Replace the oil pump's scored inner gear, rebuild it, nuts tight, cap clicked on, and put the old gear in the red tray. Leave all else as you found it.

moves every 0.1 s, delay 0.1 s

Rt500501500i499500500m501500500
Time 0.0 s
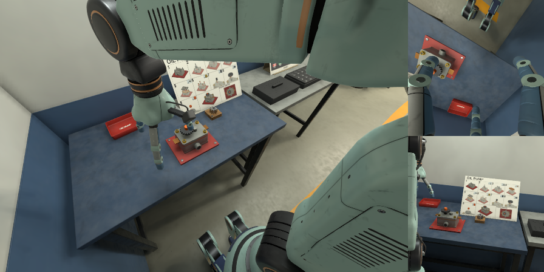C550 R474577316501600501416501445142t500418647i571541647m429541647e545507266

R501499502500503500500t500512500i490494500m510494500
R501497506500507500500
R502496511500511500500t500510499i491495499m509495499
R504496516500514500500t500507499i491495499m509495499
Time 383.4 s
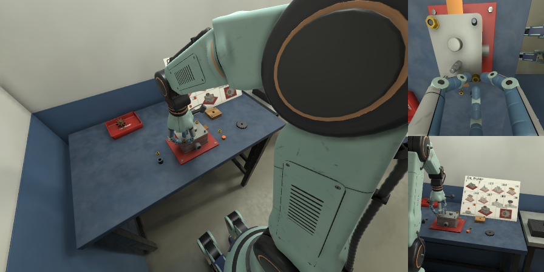C550 R481613345501600506514506401021t500482647i516509647m484509646e529512281

R500502500500488499500
hold
hold
R500500500500502500500t500506500i495497500m503498501
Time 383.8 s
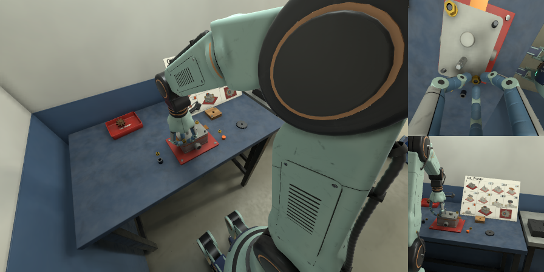C550 R481614345501600506534505406021t500482647i516509647m484509646e529512282

R500500500500508500500
R500500500500528502500t500505499i495497499m504498500
R500500500500548503500t500502499i498499499m502499499
R500500499500557503500t500507496i491495495m509495495
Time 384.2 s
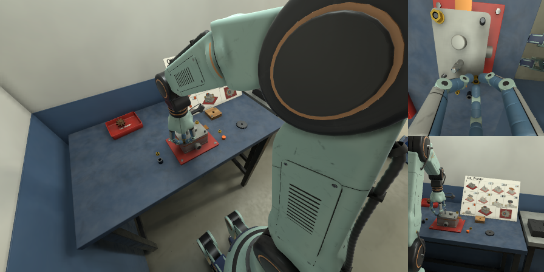C550 R481614345501600506505506400012t500486647i512506647m487508647e529512282

R500500499500559503500t500513493i483491489m515491490
R500500499500559503500t500518490i478489485m520488486
R500500500500559503500t500519489i477488484m521488485
R500500500501558503500t500520488i476487482m522487484
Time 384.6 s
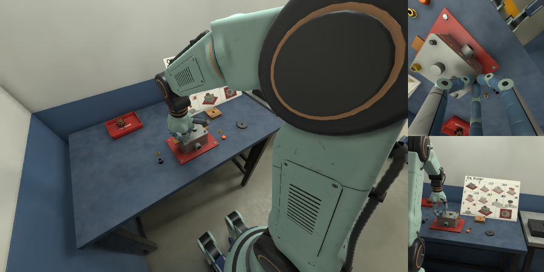C550 R481613345501600506426505433002t500491644i507504644m492505643e529512282

R500502501500558503500t500514491i480488484
R500502501500560504500i479488483m521488484
R501502500500560504500
R501502500500558503500
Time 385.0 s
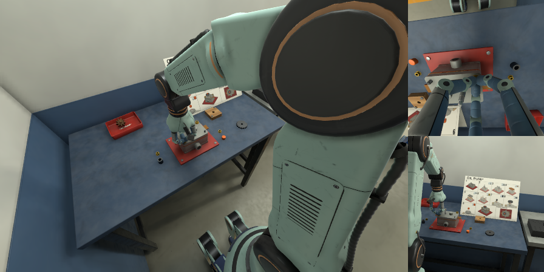C550 R481613345501600506401500515000t500494643i507504644m492505644e529512282

R501502500500559503500
R501502500500560503500
R501502500500559503500
R501502500500559504500
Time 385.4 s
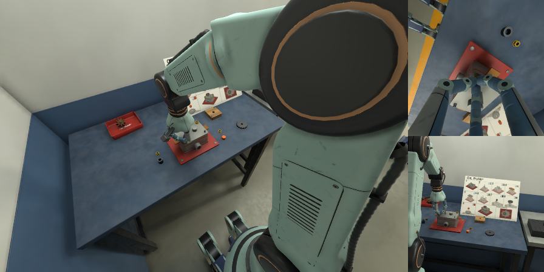C550 R481613345501600506450495586000t500494643i507504644m492505644e529512282

R501502500500558504500
R501502500500558503500
R501502499500559503500
R501502499501559503500
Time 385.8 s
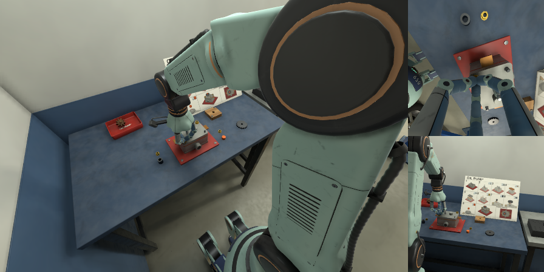C550 R481613345501600506535494593000t500494643i507504644m492505644e529512282

R501502499501559503500
R501502499500559504500
R501502499500559504500
R500502499500559503500
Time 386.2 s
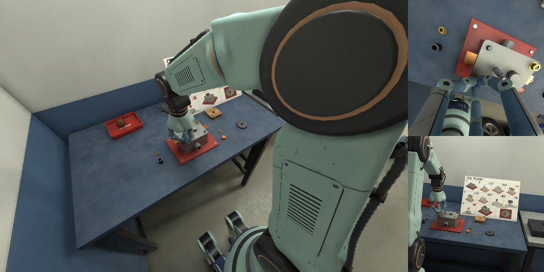C550 R481613345501600506595497532000t500493643i507504644m492505644e529512282

R500502499500555503500
R500502499500535502500
hold
Rt500514491i479488484m520489485
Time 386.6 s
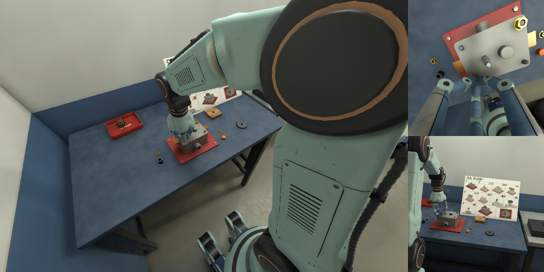C550 R481613345501600506595501470000t500493643i507504644m492504644e529512282

hold
hold
R499500499t500514492i480489485m519489486
R499497499500496500500t500509494i485492489m514492490
R499495500499475499500t500498500i497499498m503499498
